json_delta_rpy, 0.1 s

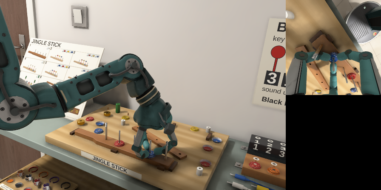R 390 -198 43, 0 0 -100, -39 92 0, 21, tips 0 -18 135, 17 10 136, -16 9 135. Base. Camera -133 -460 414, 82 46 -33, 50 -86 5

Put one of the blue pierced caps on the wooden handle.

{"arm": {"grip": 0.04, "thumb": {"thumb_x": 0.0, "thumb_y": -1.7, "thumb_z": 1.6}, "index": {"index_x": 3.0, "index_y": 2.0, "index_z": 2.5}, "middle": {"middle_x": -3.0, "middle_y": 1.4, "middle_z": 2.7}}}
